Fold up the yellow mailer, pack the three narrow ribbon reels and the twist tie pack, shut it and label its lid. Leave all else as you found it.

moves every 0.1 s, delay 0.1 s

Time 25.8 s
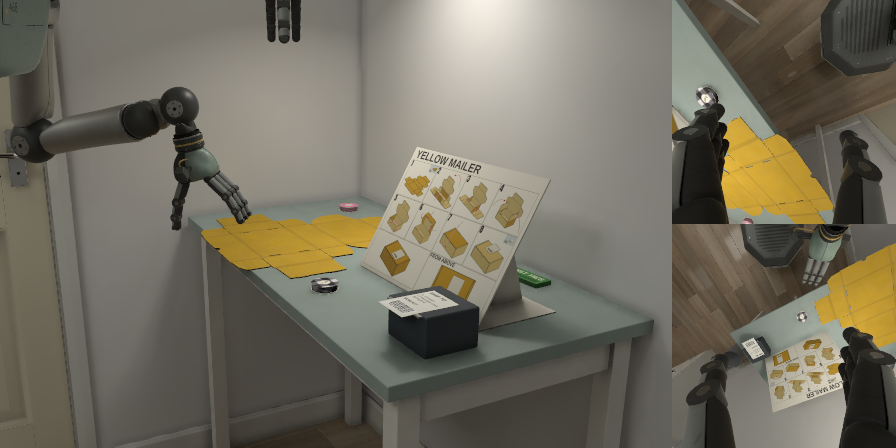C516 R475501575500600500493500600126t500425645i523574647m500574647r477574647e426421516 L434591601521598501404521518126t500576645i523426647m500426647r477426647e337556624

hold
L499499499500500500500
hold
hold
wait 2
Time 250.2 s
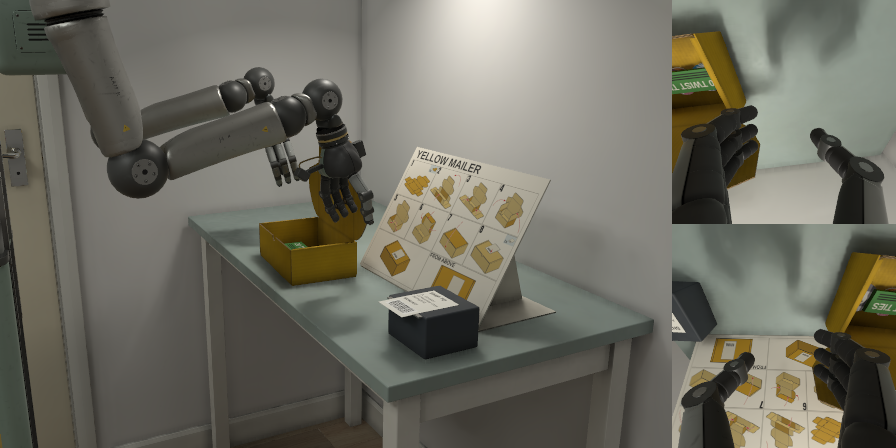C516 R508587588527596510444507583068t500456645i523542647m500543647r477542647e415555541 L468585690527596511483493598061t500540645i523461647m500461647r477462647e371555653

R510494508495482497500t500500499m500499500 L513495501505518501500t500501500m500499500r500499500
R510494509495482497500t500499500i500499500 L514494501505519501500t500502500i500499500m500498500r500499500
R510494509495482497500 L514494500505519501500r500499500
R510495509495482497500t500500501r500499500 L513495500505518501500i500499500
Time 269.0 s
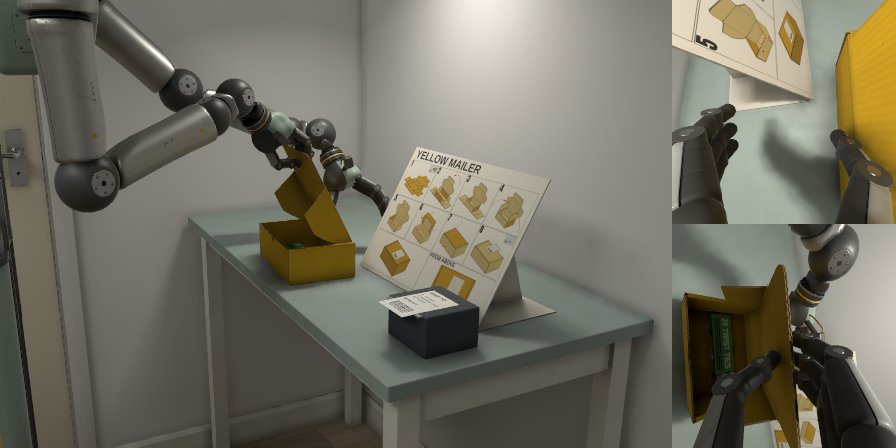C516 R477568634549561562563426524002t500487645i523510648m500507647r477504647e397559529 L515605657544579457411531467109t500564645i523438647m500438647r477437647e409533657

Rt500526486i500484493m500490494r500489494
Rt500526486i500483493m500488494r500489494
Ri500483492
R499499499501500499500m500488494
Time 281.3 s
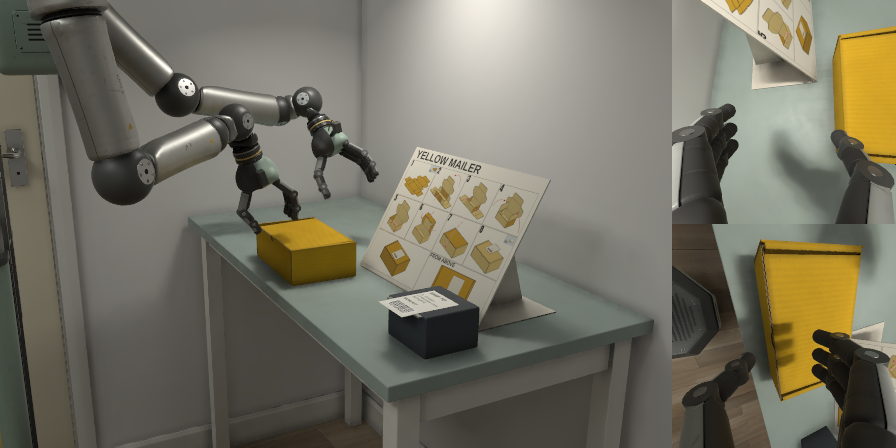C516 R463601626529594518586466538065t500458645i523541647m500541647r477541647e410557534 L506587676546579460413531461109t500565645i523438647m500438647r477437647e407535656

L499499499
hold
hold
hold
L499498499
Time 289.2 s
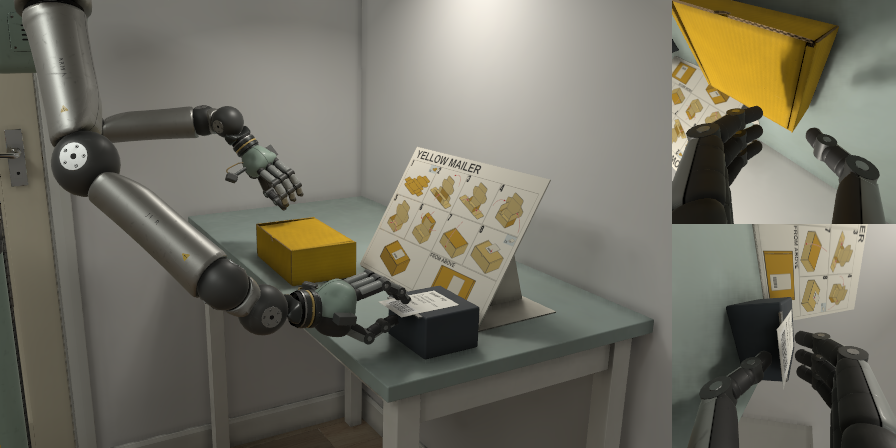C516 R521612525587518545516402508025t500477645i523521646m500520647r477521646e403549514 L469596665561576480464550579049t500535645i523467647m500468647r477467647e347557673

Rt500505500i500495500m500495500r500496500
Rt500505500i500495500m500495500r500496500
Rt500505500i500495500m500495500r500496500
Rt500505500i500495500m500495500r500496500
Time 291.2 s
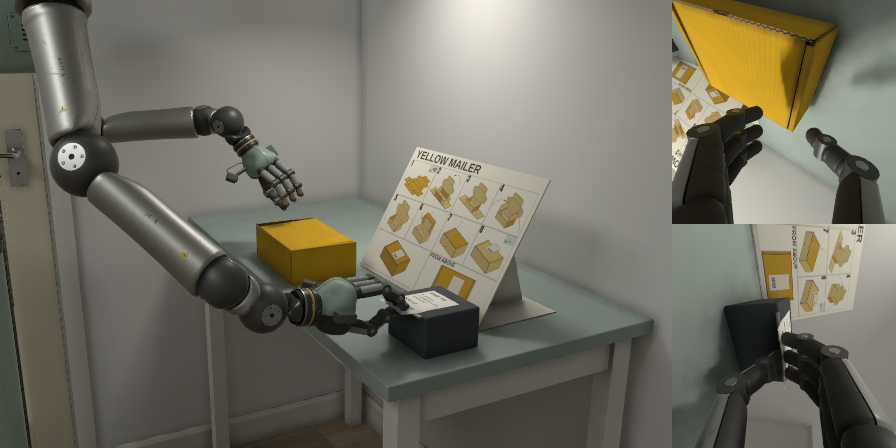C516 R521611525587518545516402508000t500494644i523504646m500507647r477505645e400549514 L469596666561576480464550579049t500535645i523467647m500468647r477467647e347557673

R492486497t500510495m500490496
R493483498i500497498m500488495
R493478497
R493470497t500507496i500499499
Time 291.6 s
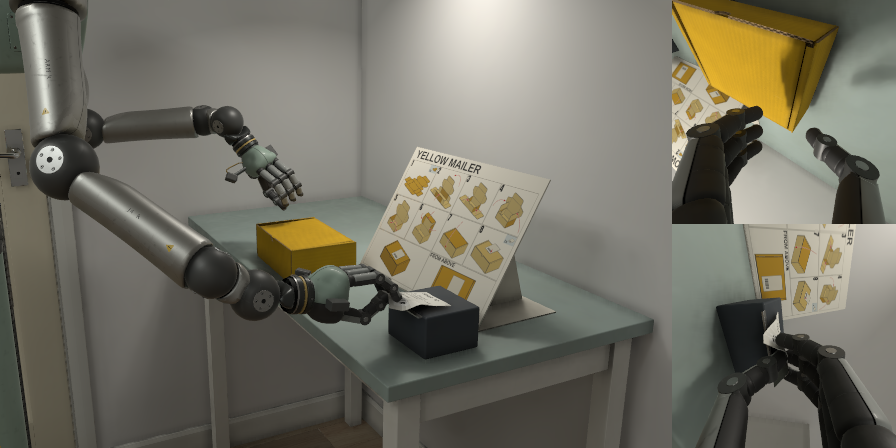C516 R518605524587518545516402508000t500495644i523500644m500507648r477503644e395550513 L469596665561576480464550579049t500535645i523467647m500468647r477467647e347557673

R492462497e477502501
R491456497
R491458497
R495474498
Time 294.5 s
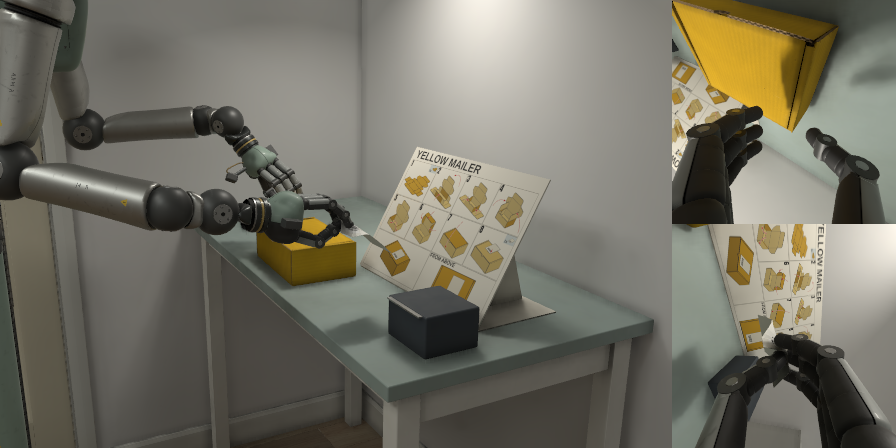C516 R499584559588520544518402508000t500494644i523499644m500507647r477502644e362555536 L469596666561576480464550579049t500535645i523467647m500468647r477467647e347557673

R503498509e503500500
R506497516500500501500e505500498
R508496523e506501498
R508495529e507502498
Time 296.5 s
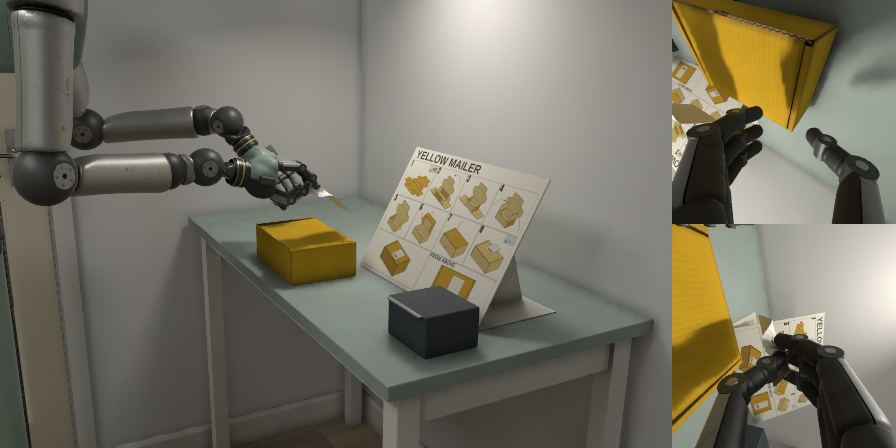C516 R481582626588525541523403511000t500494644i523499644m500507647r477502644e380557531 L469596666561576480464550579049t500535645i523467647m500468647r477467647e347557673

R479505504e504499498
R484504502t500506498m500485493e503500498
R489502501e503500499
R494500501e502500500
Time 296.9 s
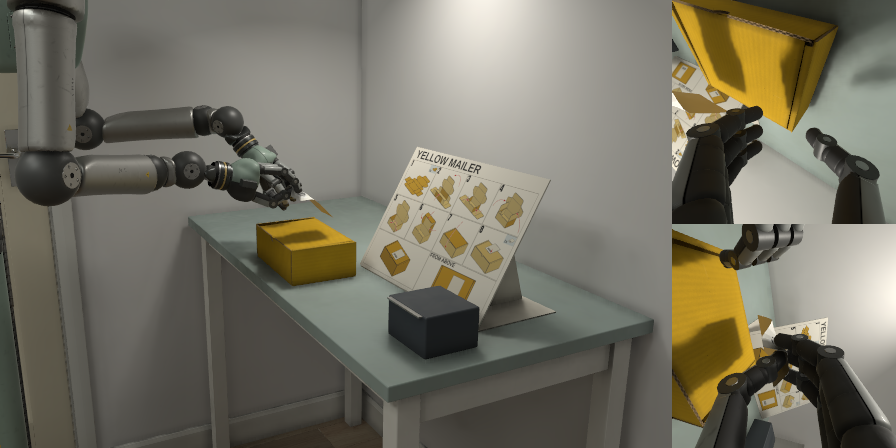C516 R473584628588526540523403511000t500494644i523499644m500507647r477502644e381556530 L469596666561576480464550579049t500535645i523467647m500468647r477467647e347557673

hold
R499499500
hold
hold
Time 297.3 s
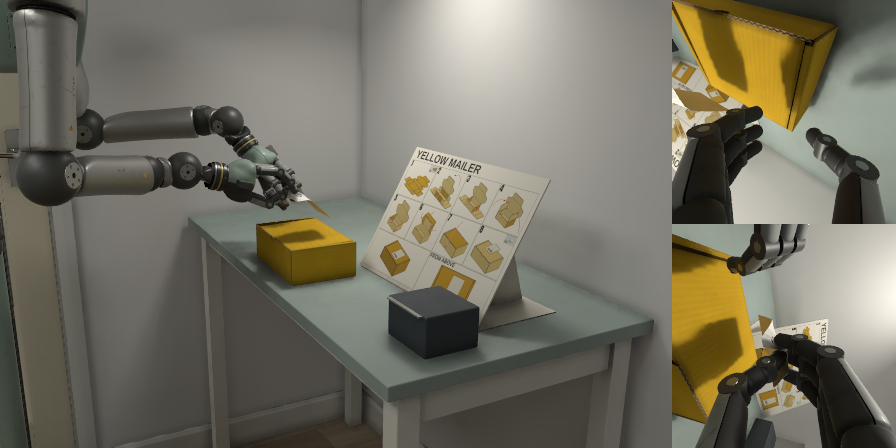C516 R471585628588526540523403511000t500494644i523499644m500507647r477502644e382556530 L469596666561576480464550579049t500535645i523467647m500468647r477467647e347557673

R500512499500499500500 L498507498
R502523498 L497516496
R502521498500499500500 L496520495500499500500
R500514499 L497518496
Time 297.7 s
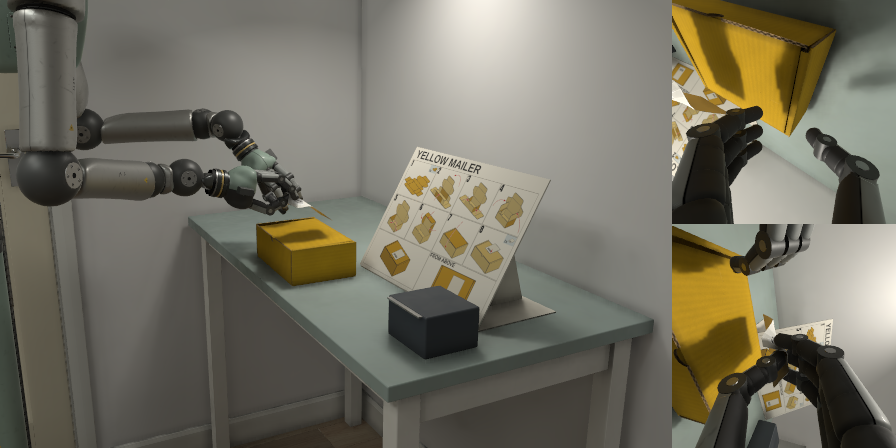C516 R472590628588526541523403511000t500494644i523499644m500507647r477502644e382556530 L468600665561576480464550579049t500535645i523467647m500468647r477467647e346557673

R499511499 L498512497500499499500
R498510500 L498507498
R497509499499500501500 L498506499
R497508499499500503500 L499506500
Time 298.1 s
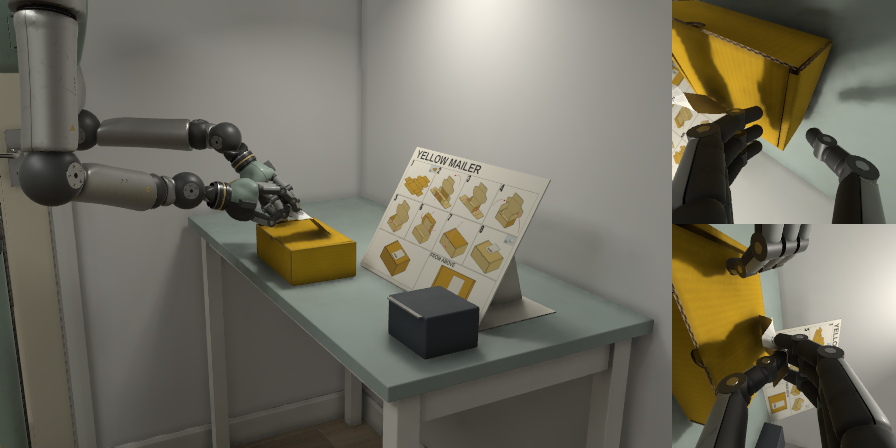C516 R472595628587526541523403511000t500494644i523499644m500507647r477502644e382557531 L468606664562576481463550578049t500535645i523467647m500468647r477467647e344557673

R497508498499500503500 L499505500
R497507498498500504500t500505498m500488495 L499505500
R498504499496500507500t500502499m500496498
R500500500495500510500t500499500m500501500
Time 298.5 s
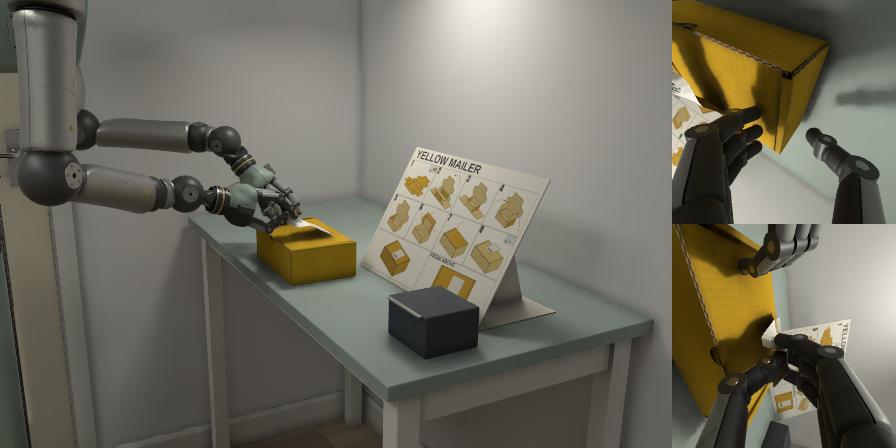C516 R471599627586531541528405513000t500494644i523499644m500507647r477502644e382557531 L468608664563576480463551578049t500535645i523466646m500468647r477467647e344557673

R501499500494500511500i500501500r500501500
R501498499494500512500m500499500 Li500503501
R500498500494500512500m500499500e508500502
R501498500494500512500t500499500i500502500m500501499r500502500 Li500504501
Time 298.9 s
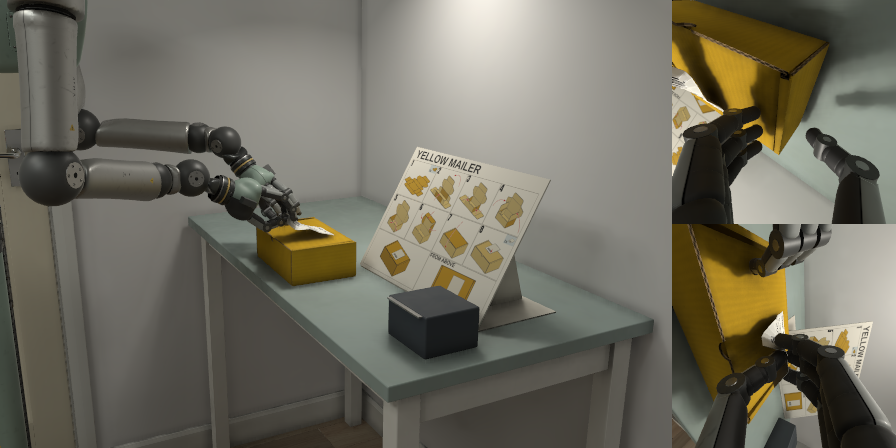C516 R471600627580547538543412520000t500493644i523499644m500508648r477502644e383557531 L468608664563575480463551578049t500535645i523465646m500468647r477467647e344557673

R502499500494500513500t500495500i500505500m500505499r500505500
R503500501494500514500t500497500i500504501m500502499r500503501
R503500502493500514500t500494500i500506501m500504500r500505501 Li500504501
R503499501493500514500i500505501m500501500
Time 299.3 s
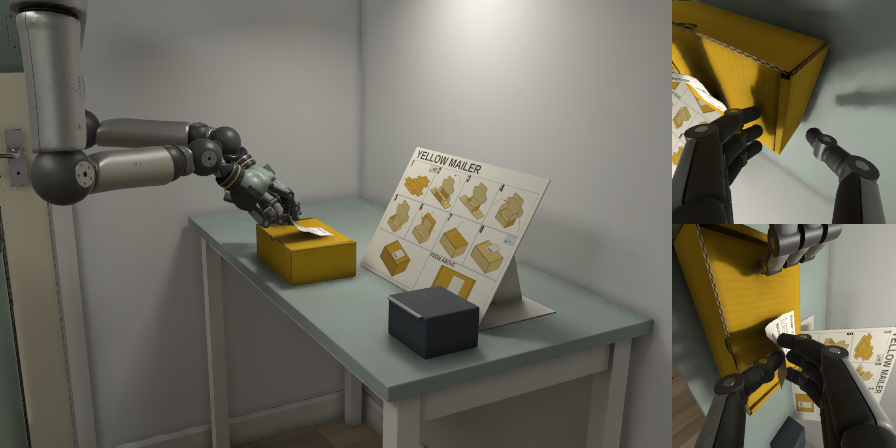C516 R471600628569565533559424528003t500490644i523503644m500511647r477506644e387557534 L468608664563575480464551578049t500535645i523465646m500468647r477467647e344557673

R503499501493500514500t500492500i500508502m500504500r500507501 Li500505501
R504500501493500514500t500494500i500506502m500501500r500505501
R503501501494500513500t500491500i500508501m500504500r500507501
R503502501494500513500i500505501m500502500 Li500505500
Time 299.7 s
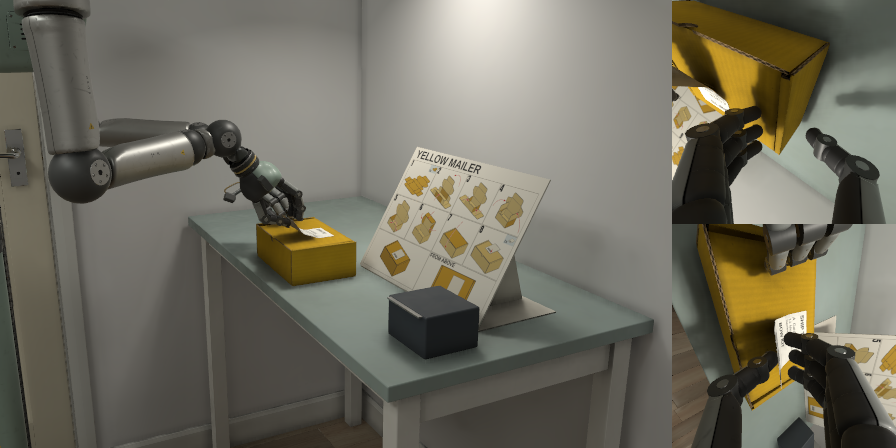C516 R472600628554580525573441534012t500484644i523510646m500513647r477512646e391558541 L468608664563575479464551578049t500535645i523466647m500468647r477467647e344557673

R504502501494500512500t500492500i500507500m500505499r500507500
R504501502494500512500r500504500
R504502501494500512500t500492500i500507500m500506500r500506500 Li500505500
R503502501494500512500
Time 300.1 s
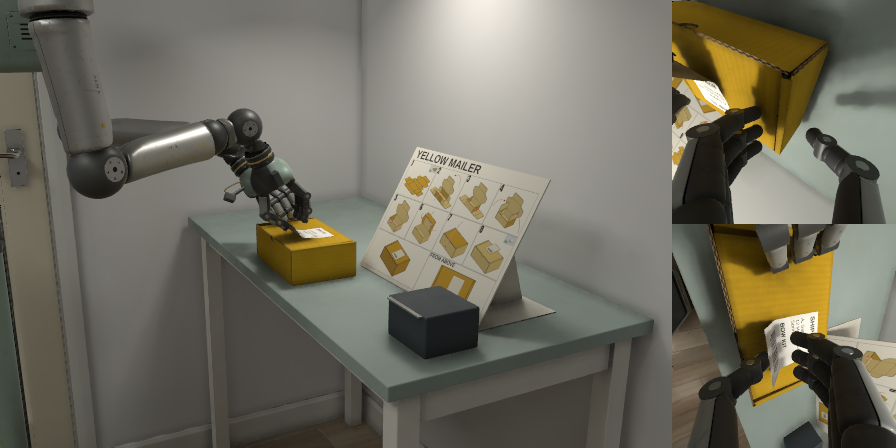C516 R474602629536592517583460539025t500475645i523518646m500518646r477519646e397558553 L468608664563575479464551578049t500535645i523466647m500468647r477467647e344557673

R503503501493500513500t500492500i500507500m500507500r500507500
R503504501493500515500m500505500 Li500506500
R503504501493500516500t500493500i500507500m500507500r500507500
R503504501493500515500t500493499i500506500m500506500r500506500
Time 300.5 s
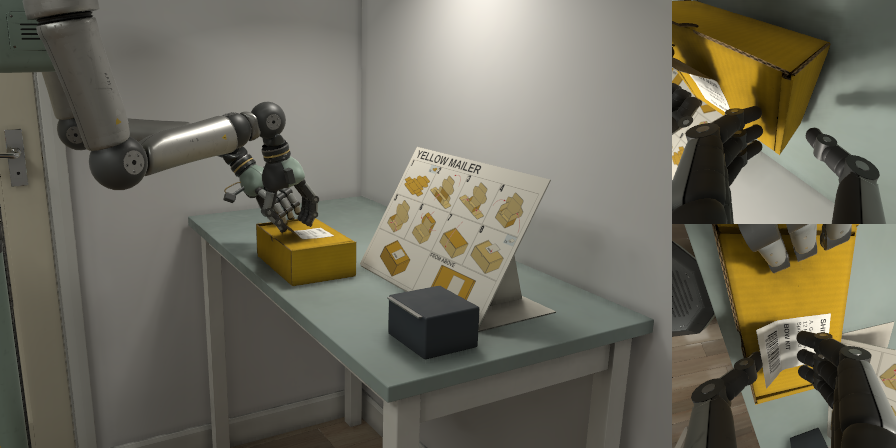C516 R475603629519598509589479542038t500468645i523524646m500524646r477524646e402556561 L468608664563575479464551578049t500535645i523466647m500468647r477467647e344557673

R502504501493500513500t500495500r500504500
R502505501494500511500
R502506500496500509500t500500501
R502506500496500508500t500502500 L499504499
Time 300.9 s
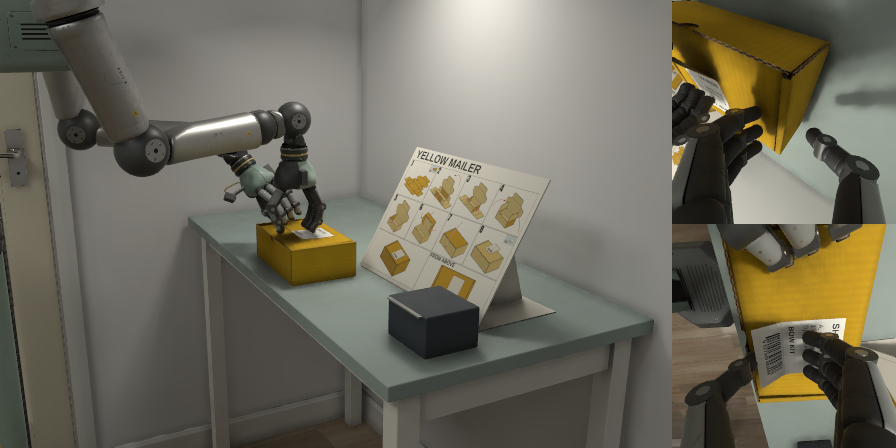C516 R475605630498600499590502543049t500463644i523530646m500529646r477530646e410552571 L468608664563575479464551578049t500535645i523467647m500468647r477467647e344557673

R500504500497500505500t500503500
Rt500505500
Rt500504500i500498500m500498500r500498500 Li500506500
R500501500t500509499i500496500m500496500r500496500
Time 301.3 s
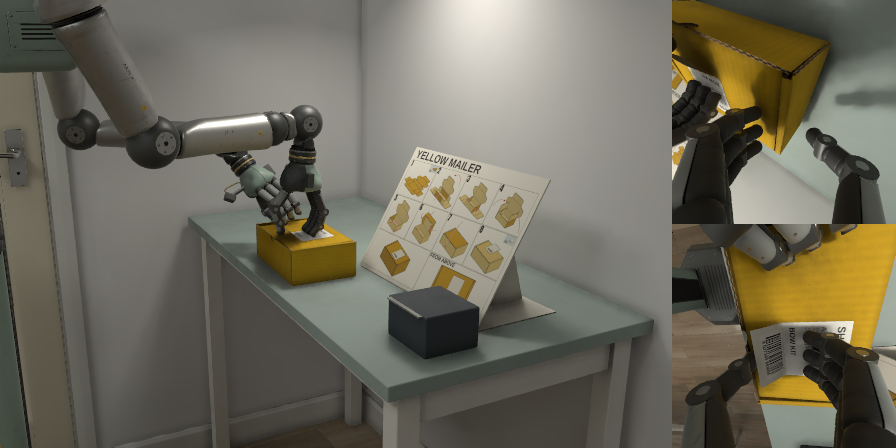C516 R476607630491599495590511542049t500463645i523530646m500530646r477530646e413550575 L468608664563575480464551578049t500535645i523467647m500468647r477467647e344557673

Rt500513498i500493499m500493499r500493499
R502501500
R504501501t500513498i500494499m500494499r500494499
R504500502t500499501i500506501m500506501r500506501
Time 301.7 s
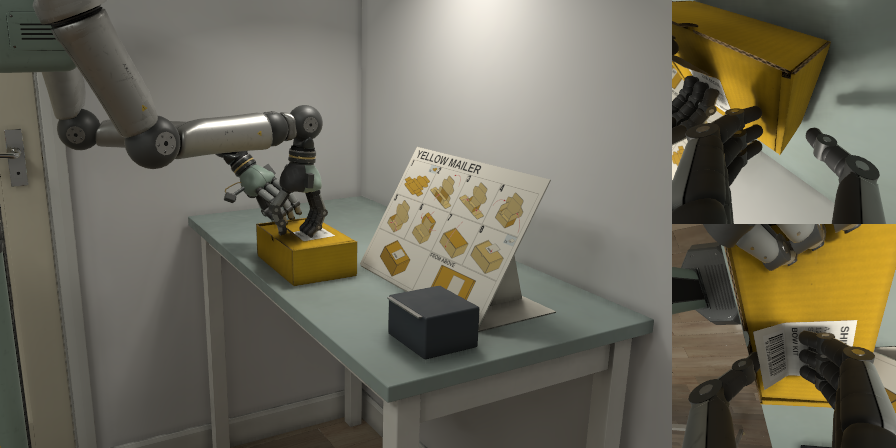C516 R476607630490599495590511542036t500469644i523524646m500524646r477524646e413550576 L468608664563575480463551577049t500535645i523466647m500468647r477467647e344557673

R504501502i500507501r500507501
R503501502t500497502 Li500507500
Rt500499501
Li500507499
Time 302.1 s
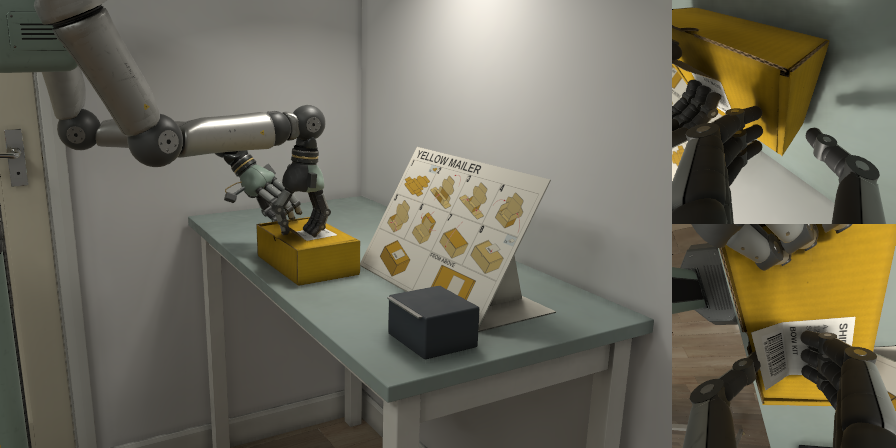C516 R477607630490599495590511542043t500467645i523528646m500528646r477528646e414549576 L468608664563575480463551577049t500535645i523467647m500468647r477467647e344557673

R500500500500500500500t500502500i500502500m500503500r500502500 L500500500500500500500
Rt500503500
Ri500502501m500503501
R499500499t500503500
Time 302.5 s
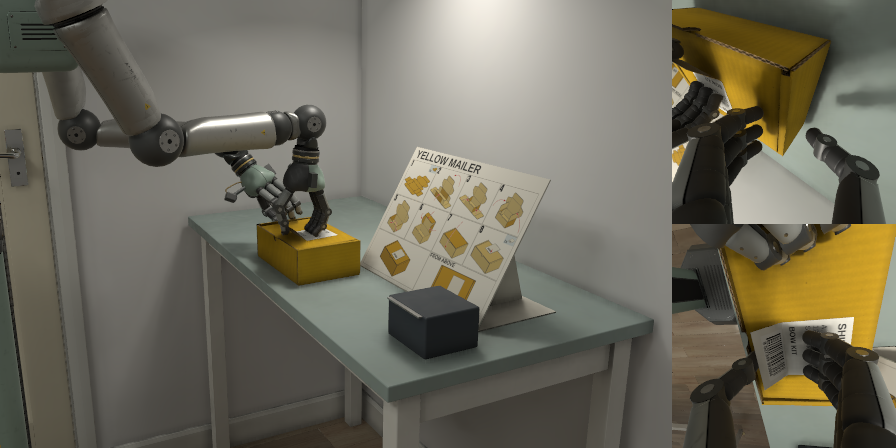C516 R477607630490599495590511543046t500466645i523530646m500529646r477530646e414549576 L469607664563575479463552577049t500535645i523468646m500468647r477467647e344557673

Rt500503500i500500501 Li500504500
hold
R500502499t500503500 L497502499501500501500
R500504499 L496504499502500502500
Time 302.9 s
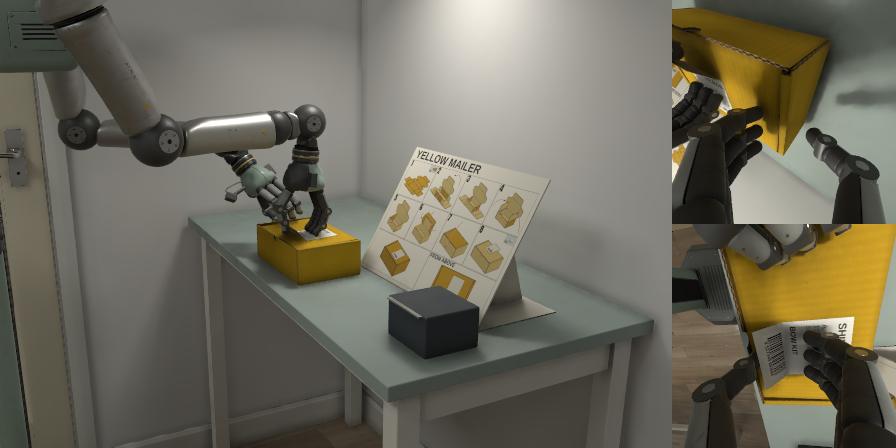C516 R477607630490599495590511543045t500468645i523530647m500531647r477530646e414549576 L469607664563575480463552577049t500535645i523468647m500468647r477467647e344557673

R500505499501500499500m500501500 L495505499i500504499
Rt500503499i500500499 L496505498502501501500i500504499
hold
hold
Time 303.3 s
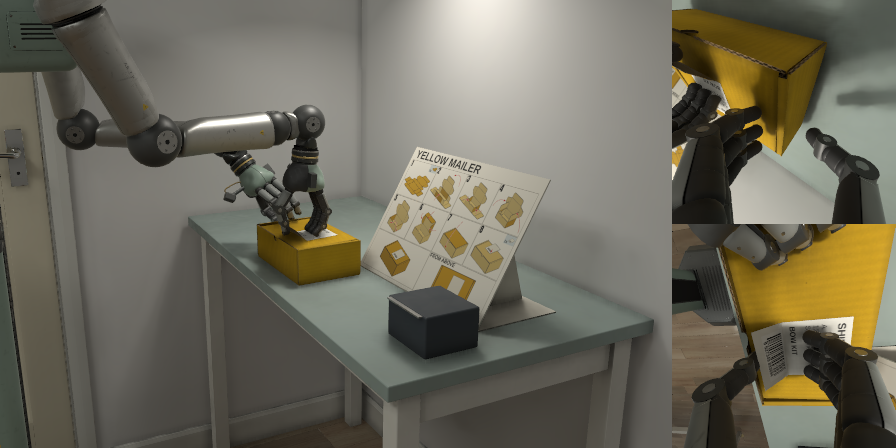C516 R477607630491600496590510543045t500468645i523530646m500530646r477530646e413549576 L468608664563576481463551578049t500535645i523466646m500468647r477467647e343557673

R498503498i500501500m500502500 L498505499
R497503498500499500500t500501499i500503500m500504500r500502500 L498506499i500506500
R496502498500498500500t500496500i500505501m500508501r500506501
R495501498500497500500t500498500i500502501m500505501r500503501 L498506498i500507500
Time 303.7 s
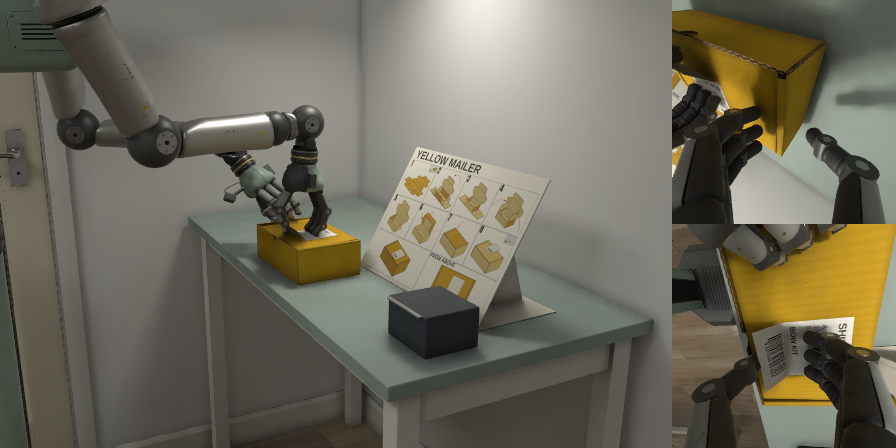C516 R477607630492600496590509543044t500469645i523530646m500531646r477531646e413550576 L468608664563575480463551578049t500535645i523465646m500468647r477467647e343557673

R495501498t500492500i500505501m500508501r500507501 L498507498i500508500
R494500498500498500500t500488500i500508501m500510501r500509501
Rt500486500i500509500m500510500r500510500
Rt500493500m500508500r500508500
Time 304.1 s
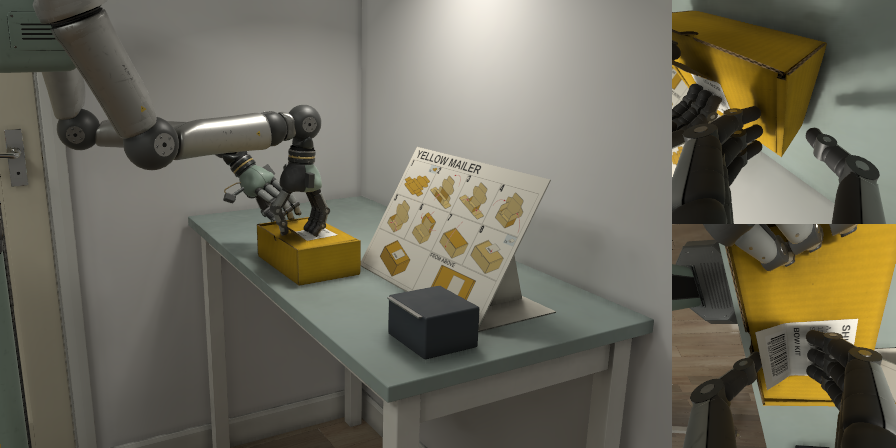C516 R476607630493600496589508546053t500466645i523535647m500537647r477536647e412551574 L468608664563575480463551578049t500535645i523465646m500468647r477467647e343557673

Rt500499500i500505499m500505500 Li500509500
Ri500503500m500503500r500503500
R500501498i500501500r500502500 Li500510500
R494502495t500505500i500496500m500498500r500497500
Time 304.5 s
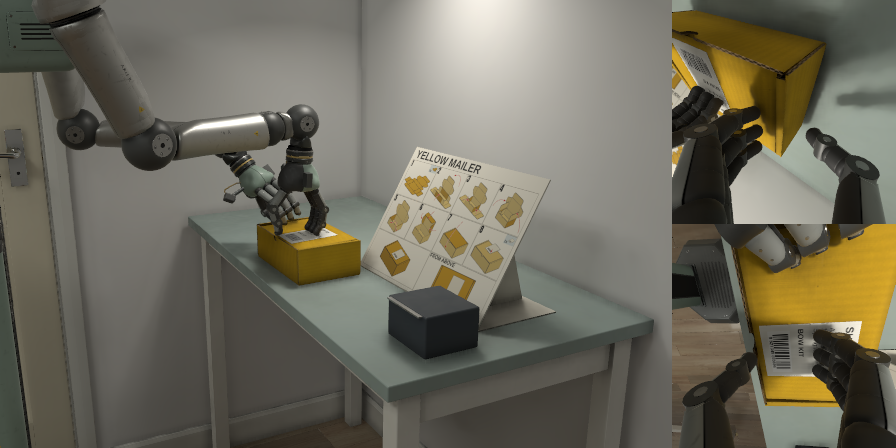C516 R475607630493600496588508546065t500460645i523542646m500542646r477541647e411551574 L468608664563575480463552577049t500535645i523465646m500468647r477467647e343557673

R488502492t500499500i500497500r500498500 Li500511500
R485501489m500496500 L498507498
R484501489t500497500i500501500
R484501490i500501500 Li500511500
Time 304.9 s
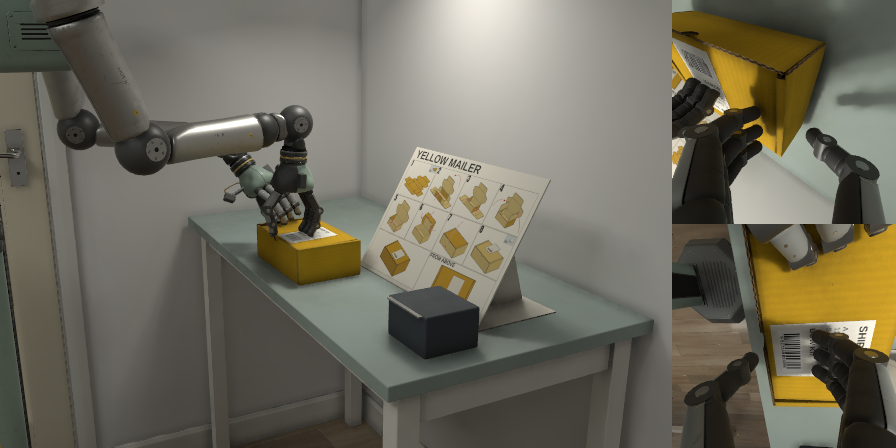C516 R470607627493600496588508546063t500460645i523539646m500540646r477540646e407553569 L468608664563575480463552577049t500535645i523465646m500468647r477467647e343557673

R485500491t500498500m500500501r500500501 Li500511500
R485500491i500501500m500501500r500501500 Li500512500
R486501492
R491501494
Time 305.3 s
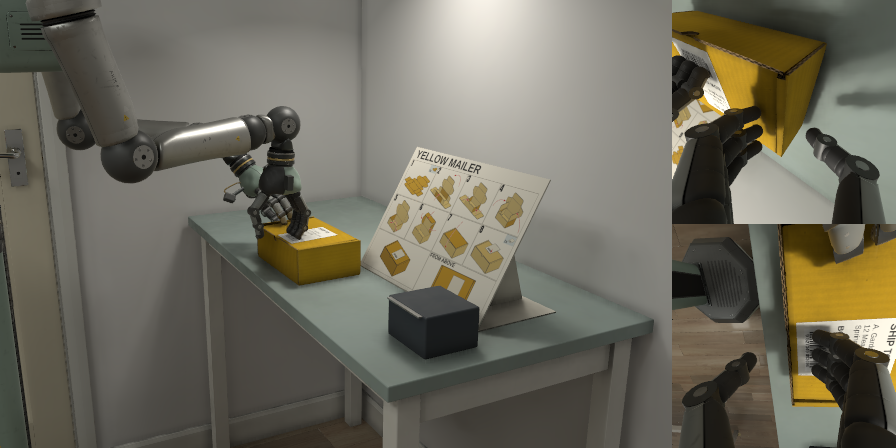C516 R464607624493600496588508546064t500459645i523540646m500540647r477540647e404555565 L468608664563575479463552577049t500535645i523466647m500468647r477467647e343557673

hold
Li500512499
hold
Rm500501500 Li500513499
R500501500
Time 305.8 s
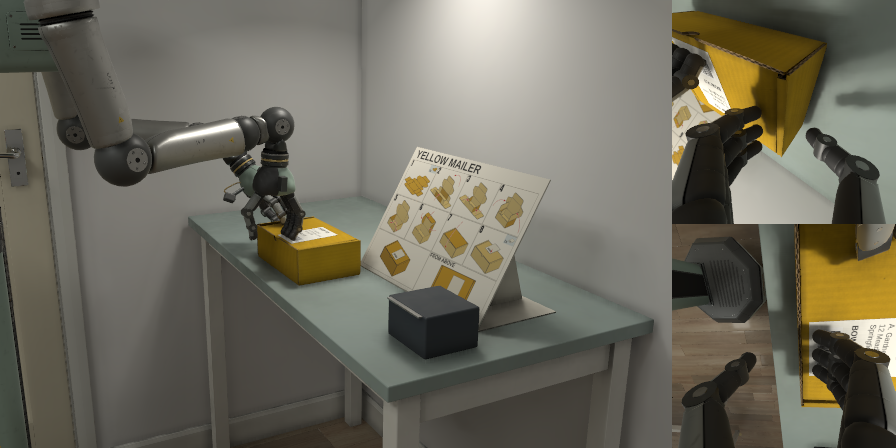C516 R462607623493600496588508546064t500458645i523540646m500540646r477541646e402556564 L468608664563575479464552577049t500535645i523466647m500468647r477467647e344557673

R501503500
R507502503
R514502507
R517502509i500502501r500502501
R517503509i500503501m500503501 Li500513499
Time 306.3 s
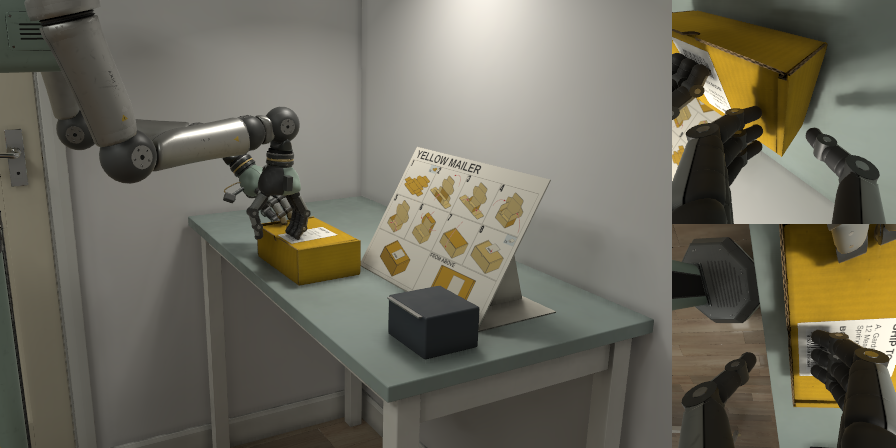C516 R466607625493600496588508546063t500458645i523539646m500539646r477539646e404555566 L468608664563575480463552577049t500535645i523466647m500468647r477467647e344557673

R517503508
R518503508i500505501m500504501r500505501
R517503509i500506501m500505501
R517503509r500506501
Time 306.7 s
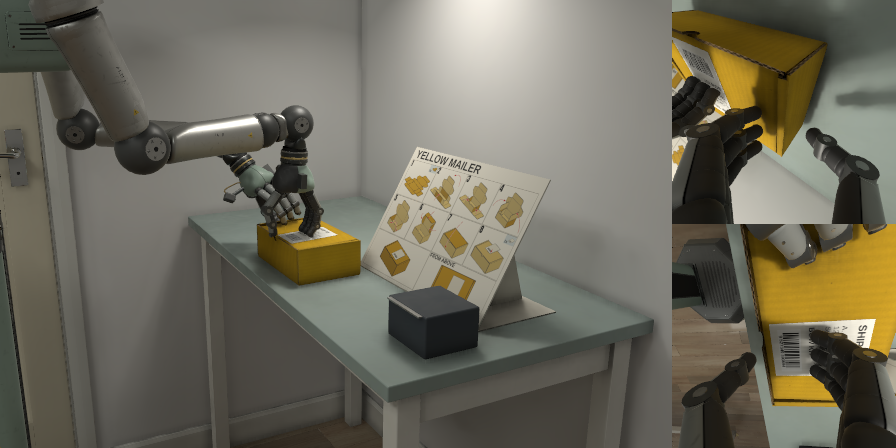C516 R473607629493600496588508546063t500458645i523538647m500539646r477538646e409552572 L468608664563575480463552577049t500535645i523466647m500468647r477467647e344557673

R517504508i500506501m500505501r500506501
R518504508i500506500m500506500r500507500 Li500514498
R517503508i500507500
R516503508
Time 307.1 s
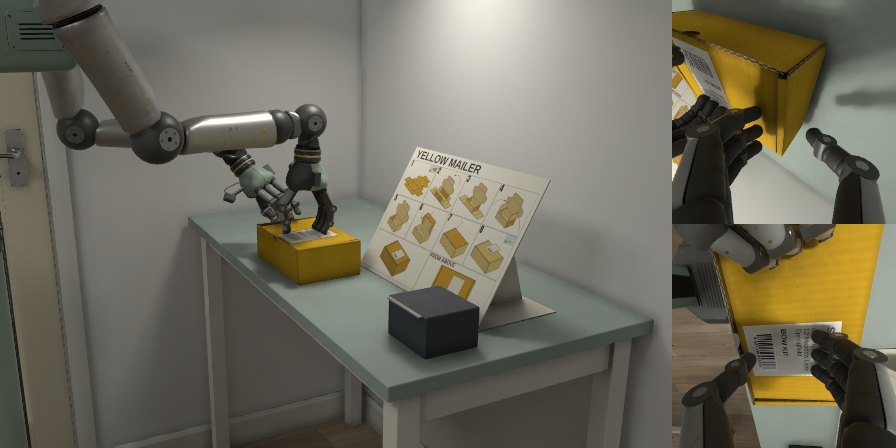C516 R480607633493600497588508546064t500458645i523540647m500540647r477540647e415548578 L468608664563575480463552577049t500535645i523466647m500468647r477467647e344557673

R510504505
R504504501m500504501r500505501
hold
hold
R500490499503500495500t500496500i500507500m500507500r500508500 L498496499503499502500t500503500i500510499m500496500r500497500
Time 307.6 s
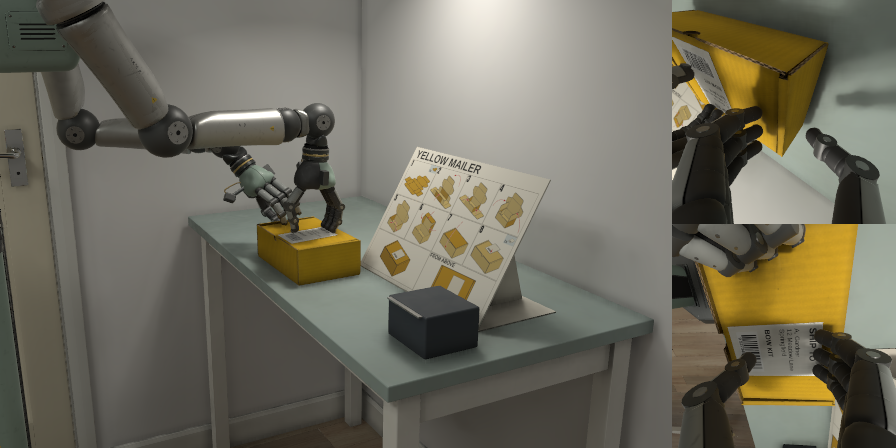C516 R484606634493600497588507546066t500458645i523543647m500542647r477541647e418546581 L468608664563575480463552577049t500535645i523467646m500468647r477467647e344557673

R500476497506500489500t500497500i500505500m500506500r500507500 L498484500t500501500i500511499m500498500r500498500
R498468494507500488500t500494501m500504500 L499473500502498501500t500505500i500505499m500495500r500495500
R496470487506500489500t500496500i500499500m500500499r500499500 L497470501501498500500t500501500i500495501m500499500r500499500
R498480472504500493500t500494500i500502500m500502500r500502500 L489476506501498500500t500503500i500487501m500497500r500497500
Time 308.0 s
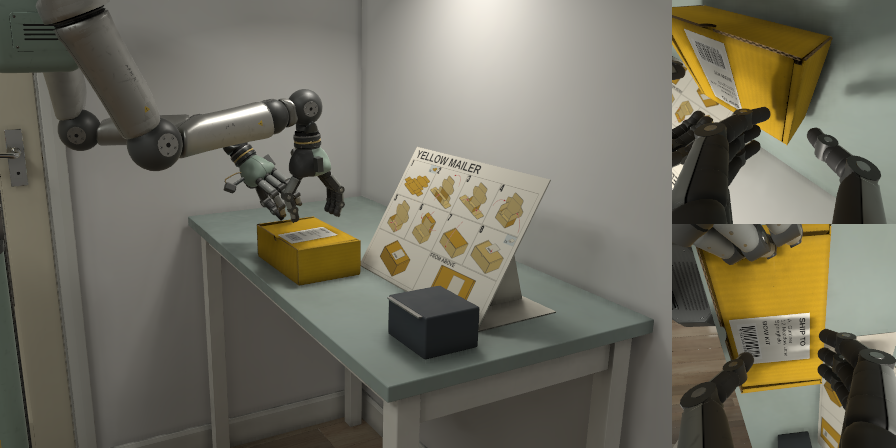C516 R484597633508600505588491546075t500454645i523548647m500548647r477548647e413550573 L468600665562577482460550577055t500537645i523475646m500464647r477464647e343557673

R502490457t500497500i500501500m500501500r500500499 L480484513t500500499i500490501m500501500r500501500
R504495450500500500500t500494500i500504500m500504500r500504500 L472491521t500503500i500490500m500497500r500497500
R504497447t500494500i500505500m500505500r500505500 L466495526t500507500i500491500m500494500r500494500
R503497446 L463496527t500509500i500490500m500491500r500491500
